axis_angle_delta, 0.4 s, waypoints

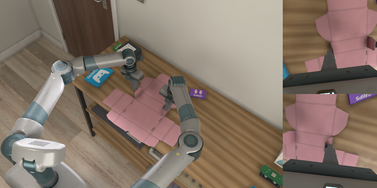R 755 -67 55, 0 15 -99, -1 -99 -15, 0. L 756 156 54, 0 -15 -99, -1 -99 15, 0. Base. Camera -5 -458 1362, 47 35 -81, 59 -81 -1

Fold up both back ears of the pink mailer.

right position: 0.0 3.4 -3.0; rotation: 1.00 -0.02 0.00 10.5
left position: 0.0 -3.4 -3.0; rotation: -1.00 0.02 0.00 10.4
base: 0.0 0.0 0.0
